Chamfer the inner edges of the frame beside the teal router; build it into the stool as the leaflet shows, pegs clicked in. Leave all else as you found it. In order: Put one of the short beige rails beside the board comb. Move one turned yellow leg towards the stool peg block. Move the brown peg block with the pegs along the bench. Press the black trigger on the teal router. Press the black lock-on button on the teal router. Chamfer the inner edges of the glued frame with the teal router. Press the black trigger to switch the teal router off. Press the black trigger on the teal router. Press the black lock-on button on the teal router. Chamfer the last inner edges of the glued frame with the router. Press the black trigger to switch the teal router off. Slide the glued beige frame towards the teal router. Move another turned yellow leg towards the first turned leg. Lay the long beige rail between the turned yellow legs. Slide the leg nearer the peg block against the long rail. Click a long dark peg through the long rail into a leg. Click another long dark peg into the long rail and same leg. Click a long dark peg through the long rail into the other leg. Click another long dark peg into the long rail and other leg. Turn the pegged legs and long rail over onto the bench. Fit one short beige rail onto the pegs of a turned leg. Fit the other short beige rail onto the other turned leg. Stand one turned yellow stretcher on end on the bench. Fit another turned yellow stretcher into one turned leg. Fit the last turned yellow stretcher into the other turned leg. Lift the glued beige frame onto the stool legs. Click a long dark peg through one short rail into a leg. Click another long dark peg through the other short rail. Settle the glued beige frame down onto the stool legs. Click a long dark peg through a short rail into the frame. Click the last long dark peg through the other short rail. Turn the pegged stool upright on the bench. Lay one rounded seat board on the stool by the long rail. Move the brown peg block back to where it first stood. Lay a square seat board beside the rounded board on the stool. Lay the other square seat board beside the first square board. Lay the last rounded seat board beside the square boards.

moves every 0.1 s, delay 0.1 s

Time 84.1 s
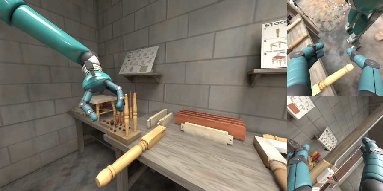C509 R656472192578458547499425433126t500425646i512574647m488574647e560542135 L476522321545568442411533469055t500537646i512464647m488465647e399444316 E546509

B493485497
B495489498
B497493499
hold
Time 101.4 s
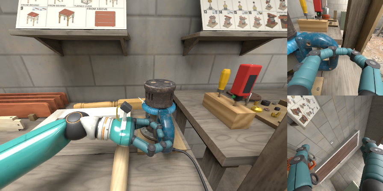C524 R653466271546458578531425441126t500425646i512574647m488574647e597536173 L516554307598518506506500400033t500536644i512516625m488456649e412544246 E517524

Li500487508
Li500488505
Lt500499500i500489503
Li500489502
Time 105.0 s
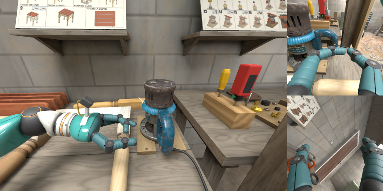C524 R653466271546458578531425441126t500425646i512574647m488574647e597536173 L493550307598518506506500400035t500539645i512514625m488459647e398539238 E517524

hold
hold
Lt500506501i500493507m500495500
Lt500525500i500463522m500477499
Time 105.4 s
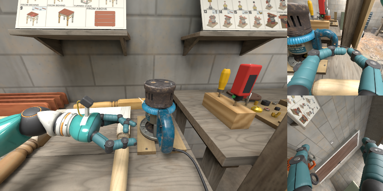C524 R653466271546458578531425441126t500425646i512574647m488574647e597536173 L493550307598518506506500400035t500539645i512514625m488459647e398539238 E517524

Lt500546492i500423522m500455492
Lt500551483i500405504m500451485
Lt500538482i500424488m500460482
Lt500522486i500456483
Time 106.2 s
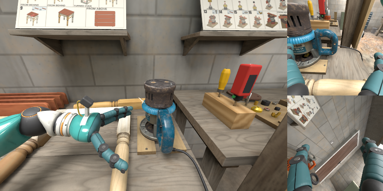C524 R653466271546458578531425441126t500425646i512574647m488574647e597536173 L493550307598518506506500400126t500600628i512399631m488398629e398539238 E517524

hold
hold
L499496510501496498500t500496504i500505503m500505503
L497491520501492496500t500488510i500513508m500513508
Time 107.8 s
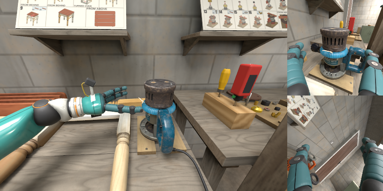C524 R653466271546458578531425441126t500425646i512574647m488574647e597536173 L490538333592501540540500408126t500583641i512417642m488418642e408543241 E517524

L500500500
hold
hold
hold
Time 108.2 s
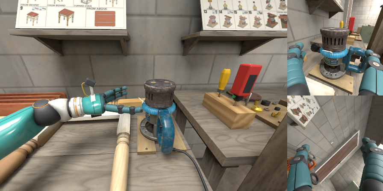C524 R653466271546458578531425441126t500425646i512574647m488574647e597536173 L490538333592501540540500408126t500583640i512417642m488417642e408543241 E517524

hold
hold
hold
hold
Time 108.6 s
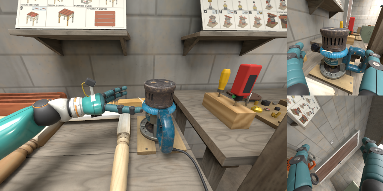C524 R653466271546458578531425441126t500425646i512574647m488574647e597536173 L490538333592501540540500408126t500583640i512417642m488417642e408543241 E517524

hold
hold
hold
hold
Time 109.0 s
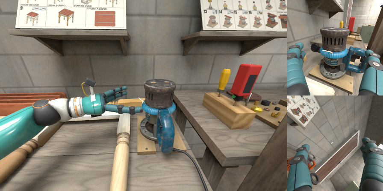C524 R653466271546458578531425441126t500425646i512574647m488574647e597536173 L490538333592501540540501408126t500583640i512417642m488417642e408543241 E517524

hold
hold
hold
hold
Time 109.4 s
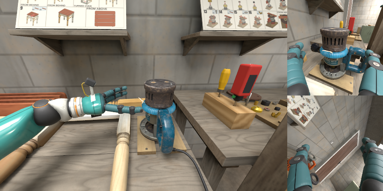C524 R653466271546458578531425441126t500425646i512574647m488574647e597536173 L490538333592501540540501408126t500583640i512417642m488417642e408543241 E517524

hold
hold
hold
hold
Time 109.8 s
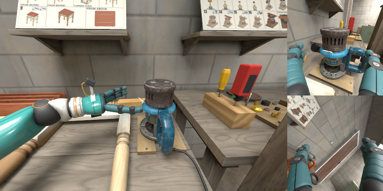C524 R653466271546458578531425441126t500425646i512574647m488574647e597536173 L490538333592501540540501408126t500583640i512417642m488417642e408543241 E517524

hold
hold
hold
hold
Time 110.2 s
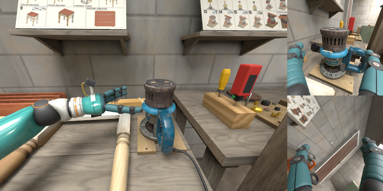C524 R653466271546458578531425441126t500425646i512574647m488574647e597536173 L490538333592501540540501408126t500583640i512417642m488417642e408543241 E517524

hold
hold
L509500504
L518501508
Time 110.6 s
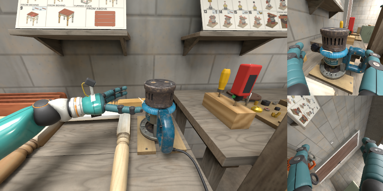C524 R653466271546458578531425441126t500425646i512574647m488574647e597536173 L490538333592501540540501408126t500583640i512417642m488417642e408543241 E517524

L526501512500499499500
L531501515
L532501514
L530501514500499500500
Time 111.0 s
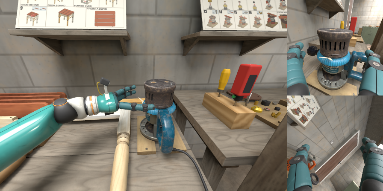C524 R653466271546458578531425441126t500425646i512574647m488574647e597536173 L501538338591500541541500409126t500583640i512417642m488417642e415544248 E517524

L526501512
L522501510
L519500509
L515500508
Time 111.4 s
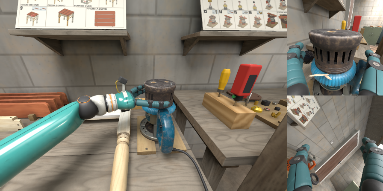C524 R653466271546458578531425441126t500425646i512574647m488574647e597536173 L513539344591500541541500409126t500583640i512417642m488417642e424544254 E517524

L511500505
L509501503
hold
hold
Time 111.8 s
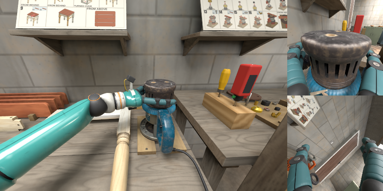C524 R653466271546458578531425441126t500425646i512574647m488574647e597536173 L518538347591500542542500409126t500583640i512417642m488417642e427544258 E517524

hold
L500501500
hold
hold
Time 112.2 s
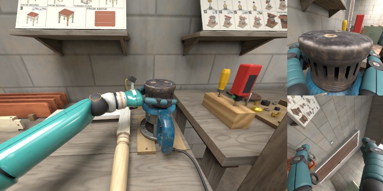C524 R653466271546458578531425441126t500425646i512574647m488574647e597536173 L518539347591501542542501409126t500583640i512417642m488417642e427544258 E517524

hold
Lt500497502i500505503m500504502
Lt500495503i500508504m500506503
Lt500495503m500506503
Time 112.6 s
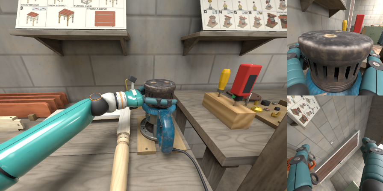C524 R653466271546458578531425441126t500425646i512574647m488574647e597536173 L519538347591501542542501409126t500583641i512418643m488418642e427544258 E517524

Lt500496503i500507503m500505503
Lt500497502i500505502m500504503
Lt500497502i500504501m500504502
Lt500495501i500505500m500506501
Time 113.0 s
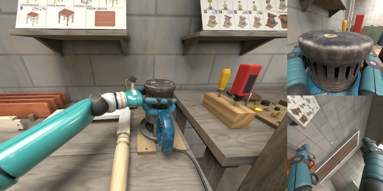C524 R653466271546458578531425441126t500425646i512574647m488574647e597536173 L519539347591501542542501409126t500578644i512427647m488424646e427544258 E517524

Lt500495501m500506500
Lt500496500i500504500
Lt500496500i500504500m500504500
Lt500496500i500504500m500504500
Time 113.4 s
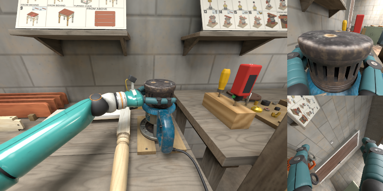C524 R653466271546458578531425441126t500425646i512574647m488574647e597536173 L519539347591500542542500409123t500572646i512432647m488431647e427544258 E517524

Lt500496500i500504500m500504500
Lt500496500i500504500m500504500
Lt500497500i500504500m500504500
Lt500497500i500504500m500504500
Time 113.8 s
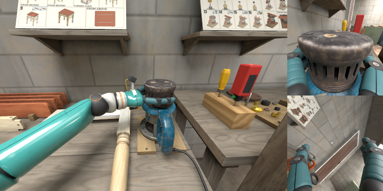C524 R653466271546458578531425441126t500425646i512574647m488574647e597536173 L519539347591500542542500409113t500567646i512437647m488436647e428544258 E517524

Lt500497500i500500499m500504500
Lt500496500i500498500m500499500
hold
Lt500496500i500499500
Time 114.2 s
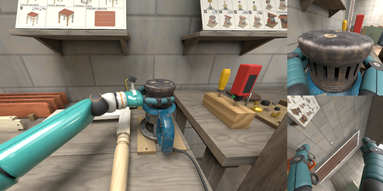C524 R653466271546458578531425441126t500425646i512574647m488574647e597536173 L519539347591500542542500409107t500563646i512439647m488439647e428544258 E517524

Lt500492501i500508501m500507501
Lt500479502i500519502m500518502
Lt500467499i500528501m500527501
Lt500466499m500527501
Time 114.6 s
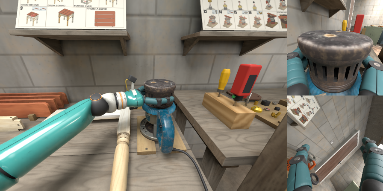C524 R653466271546458578531425441126t500425646i512574647m488574647e597536173 L519539347591500542542500409102t500560646i512440647m488440647e428544258 E517524

Lt500466498i500527500m500527500
hold
hold
hold
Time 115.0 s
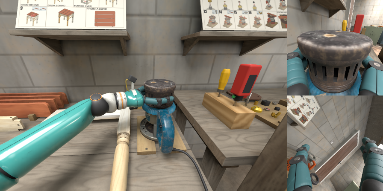C524 R653466271546458578531425441126t500425646i512574647m488574647e597536173 L519539347591500542542500409101t500558646i512441647m488441647e428544258 E517524

hold
hold
hold
hold
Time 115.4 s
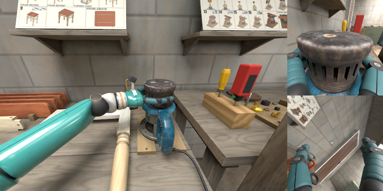C524 R653466271546458578531425441126t500425646i512574647m488574647e597536173 L519539347591500542542500409101t500558646i512440647m488440647e428544258 E517524

hold
hold
hold
hold
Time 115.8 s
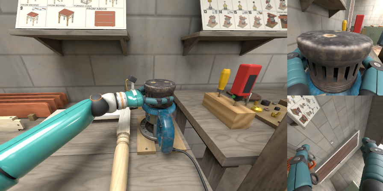C524 R653466271546458578531425441126t500425646i512574647m488574647e597536173 L519539347591500542542500409101t500558646i512440647m488440647e428544258 E517524

hold
hold
hold
L498499501
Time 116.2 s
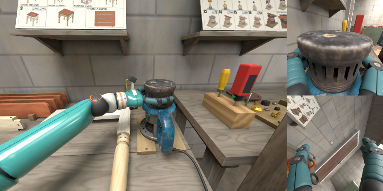C524 R653466271546458578531425441126t500425646i512574647m488574647e597536173 L519539347591500542542500409101t500558646i512440647m488440647e428544258 E517524

L498497501
L498495501
L498492501
L498489501
